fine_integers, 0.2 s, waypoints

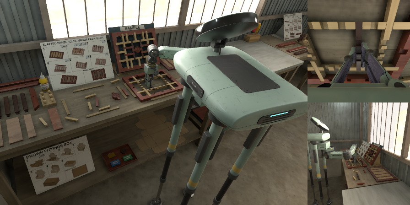R 591 119 27, 1 0 -100, -19 98 0, 13. Base. Camera -547 612 861, 70 -34 -63, -35 -93 11
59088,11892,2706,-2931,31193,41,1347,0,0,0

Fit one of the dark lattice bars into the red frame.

59088,11891,2606,-2930,31194,41,2847,-13,0,0
